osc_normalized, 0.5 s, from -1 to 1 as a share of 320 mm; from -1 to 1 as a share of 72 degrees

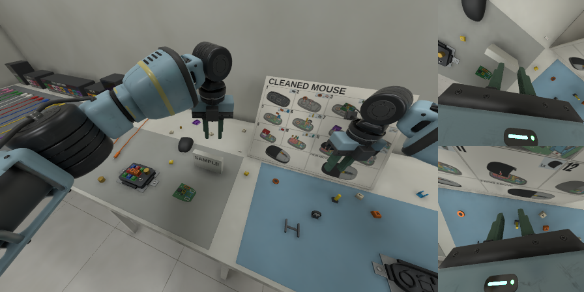R 522 -358 81, 0 1 -100, 0 -100 -1, 30. L 601 17 147, 1 0 -100, 0 -100 0, 30. Base. Head 0 43. Camera 216 0 456, 73 0 -68, 0 -100 0

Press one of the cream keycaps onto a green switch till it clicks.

[0.000, 0.000, 0.000, 0.000, 0.000, 0.000, 0.45, 0.000, 0.000, 0.000, 0.000, 0.000, 0.000, 0.45, -0.095, -0.262, -0.088, 0.000, 0.000]
